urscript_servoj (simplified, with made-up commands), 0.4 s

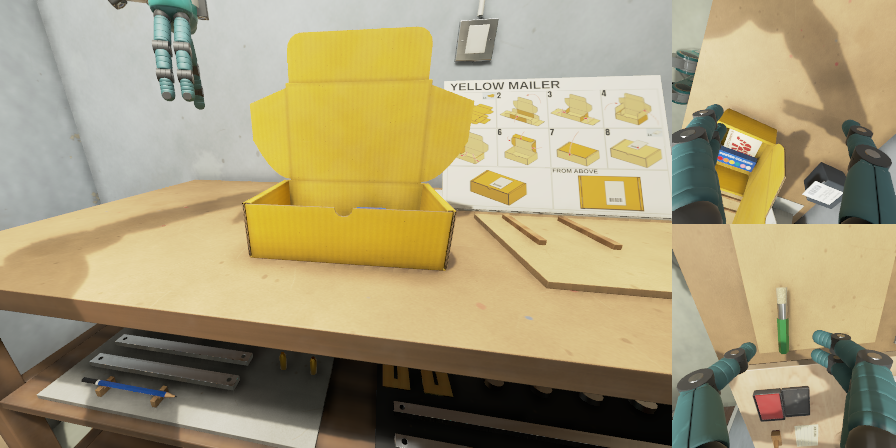R joints 135 92 -121 86 111 -76 17, 520 -463 110, 0 -1 -100, 100 -6 1, 62, tips 0 -40 145, 12 39 146, -12 39 146. L joints 122 73 -80 75 104 -99 -123, 584 313 209, 0 0 -100, 89 45 0, 126, tips 0 75 145, 12 -74 147, -12 -74 146. Torso joints 393. Base. Head 10 20. Camera 189 16 159, 93 16 -34, 17 -99 0
right: servoj([2.3593, 1.6007, -2.1037, 1.5026, 1.9394, -1.3237, 0.2952])
right: rq_move(131)
right: set_thumb([0.000, -0.040, 0.145])
right: set_index([0.012, 0.039, 0.146])
right: set_middle([-0.012, 0.039, 0.146])
left: servoj([2.1230, 1.2657, -1.3930, 1.3137, 1.8150, -1.7325, -2.1385])
left: rq_move(0)
left: set_thumb([0.000, 0.075, 0.145])
left: set_index([0.012, -0.074, 0.147])
left: set_middle([-0.012, -0.074, 0.146])
set_torso([0.393])
set_base([0.000, 0.000, 0.0000])
set_head([0.1728, 0.3487])

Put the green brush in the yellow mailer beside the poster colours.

right: servoj([2.3033, 1.5862, -2.1051, 1.5084, 1.9346, -1.2627, 0.3079])
right: rq_move(151)
right: set_thumb([0.000, -0.035, 0.145])
right: set_index([0.012, 0.035, 0.146])
right: set_middle([-0.012, 0.034, 0.146])
left: set_thumb([0.000, 0.074, 0.145])
left: set_middle([-0.012, -0.073, 0.147])
